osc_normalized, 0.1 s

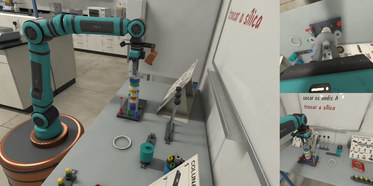R 700 0 253, 0 0 -100, 7 100 0, 26. Camera 855 -831 588, -12 87 -49, 98 18 7

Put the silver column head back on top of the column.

[0.000, 0.000, -0.017, 0.000, 0.000, 0.000, 0.64]
